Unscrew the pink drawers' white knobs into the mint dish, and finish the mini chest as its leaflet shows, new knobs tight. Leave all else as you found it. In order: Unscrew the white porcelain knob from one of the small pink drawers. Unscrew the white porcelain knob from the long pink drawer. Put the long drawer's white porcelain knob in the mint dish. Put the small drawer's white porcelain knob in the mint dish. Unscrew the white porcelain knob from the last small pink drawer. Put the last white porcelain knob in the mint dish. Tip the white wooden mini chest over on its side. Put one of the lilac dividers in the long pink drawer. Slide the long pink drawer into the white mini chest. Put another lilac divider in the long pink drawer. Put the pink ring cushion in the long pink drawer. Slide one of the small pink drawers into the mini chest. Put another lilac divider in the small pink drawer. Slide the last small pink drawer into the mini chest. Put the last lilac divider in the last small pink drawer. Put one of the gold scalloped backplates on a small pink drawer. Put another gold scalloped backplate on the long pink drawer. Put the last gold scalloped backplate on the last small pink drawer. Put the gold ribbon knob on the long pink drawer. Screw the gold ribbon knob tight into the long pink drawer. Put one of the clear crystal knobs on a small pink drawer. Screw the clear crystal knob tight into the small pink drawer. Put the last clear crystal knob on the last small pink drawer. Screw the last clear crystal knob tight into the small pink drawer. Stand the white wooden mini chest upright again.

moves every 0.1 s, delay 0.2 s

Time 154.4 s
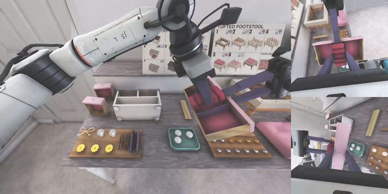C542 R568558313418558499558582500049e636539242 L551557313556583500500500400049e444528302 E500542

L504507500
L504507500501500500500
L504505500
L503504499
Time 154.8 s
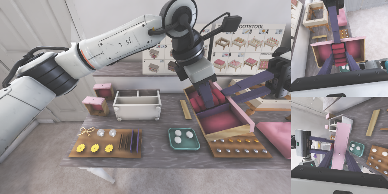C542 R568558313418558499558582500049e636539242 L553560314556583501500500400049e445529302 E500542

L502504500
hold
L501500500
hold
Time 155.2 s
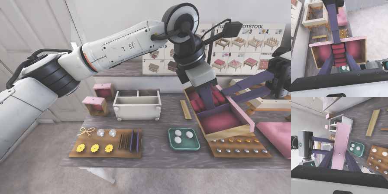C542 R568558313418558499558582500049e636539242 L555562313557582501500501400049e446530302 E500542

hold
L499500500500500500511
hold
L500500500
hold
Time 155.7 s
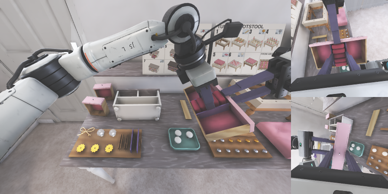C542 R568558313418558499558582500049e636539242 L555562313557582501500501400049e446530302 E500542

hold
hold
hold
hold
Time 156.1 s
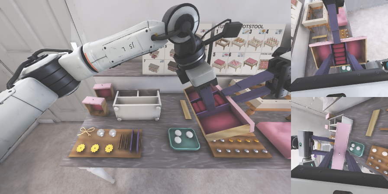C542 R568558313418558499558582500049e636539242 L555562314557582501500501400060e446530302 E500542

L492489500
L485478500
L482474499
L484477499
L490486500
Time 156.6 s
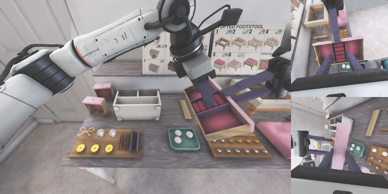C542 R568558313418558499558582500049e637539242 L551555313557582501500501400060e444528302 E500542

L497496500
hold
hold
B500500501
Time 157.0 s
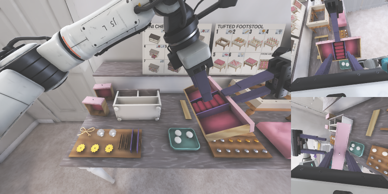C542 R568558313418558499558582500049e636539242 L547550313557582501500501400060e441525302 E500542

B500500511
B500500527
L498500501 B500500540
R498500501 B500500540
B500500529
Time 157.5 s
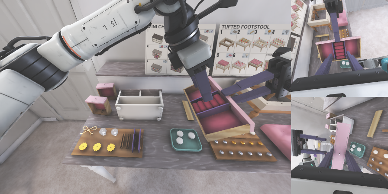C542 R568558313418558500558582500049e636539242 L547551313556583501500501400060e441525302 E500542

R501499499 L501500499
L502500499
hold
hold
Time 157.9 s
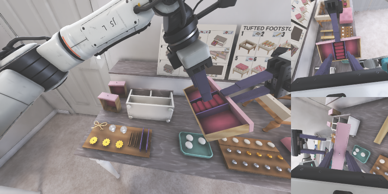C542 R568558313418558499558582500049e637539242 L547550313557582501500501400060e441525302 E500542

hold
R491499505495504496500 L487495500497495504500
R481498510489509492500 L472491500493489508500
R472496514484513489500 L459491500493488509500
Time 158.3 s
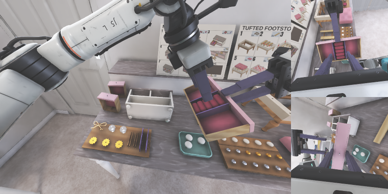C542 R568558313418558499558582500049e637539242 L547551313557582501500501400060e441525302 E500542

R467496517482517487500 L451494500494490509500
R464496519481520485500 L447497500495491508500
R462495519482522485500 L446498500495492507500
R462495519483523485500e471478544 L445500500496492506500
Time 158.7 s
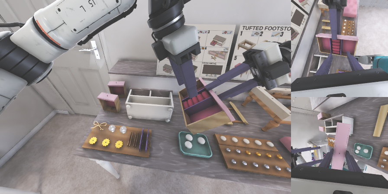C542 R557557319430571499568567471049e632538256 L530547313546589501517493402060e433519300 E500542

R463495519484524485500 L445501500497493506500
R463494520486525485500 L446502499497493506500
R463494520488526484500 L446503500497493506500
R463494519490527484500 L446504500497493506500
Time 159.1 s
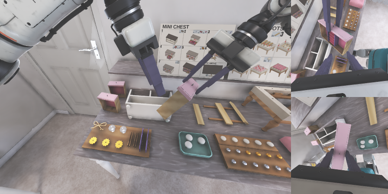C542 R540555327450587499565536433049e618529277 L506547313537593501530489405060e416519297 E500542

R463494519492527484500 L446504500497493506500
R463494519493528484500 L446505500497494506500e465496477
R463494519495528484500 L447507500497494505500e466495475
R465495518497527485500 L448507499498493505500e470502477
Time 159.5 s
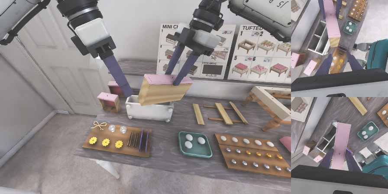C542 R523553336474597499537509407049e594516292 L482548313529596501542488410060e401521290 E500542

R468497517499526485500 L450509500498493506500e473500476
R479506512500518490500 L451511500498493506500e475499474
R490517505501507496500 L449511500498492506500
R498516502 L449514500499491507500
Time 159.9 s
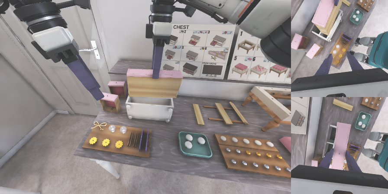C542 R508551344499600498496498400049e561507297 L459552313522598501552489415060e386521278 E500542

R501506501500500501500 L450518500499491507500
L452523500498490507500
L457528500498489508500
L468530500499489509500
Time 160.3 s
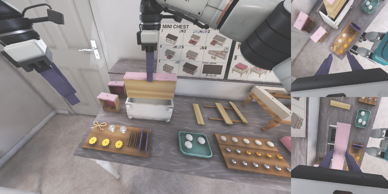C542 R505556346502600499489499401049e557508297 L436558313513599501563492423060e376524267 E500542

L479528500500491508500
L490517500500494505500
L497506500
hold
